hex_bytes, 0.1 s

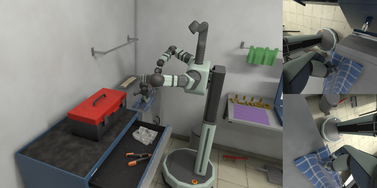R 109 770 1647, -71 69 -12, 69 66 -28, 0, tips 13 32 105, 18 41 105, 3 38 106, -11 39 102. L 22 768 1429, -37 65 66, -69 -67 28, 0, tips 13 -32 105, 18 -42 106, 3 -39 106, -10 -38 103. Base. Camera 1734, 1 44 90, 100 -2 0

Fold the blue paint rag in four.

80082F80D800800800FFF8008008008008008008008008008008008008087D880B800800800FFF800800800800800800800800800800800800800800800
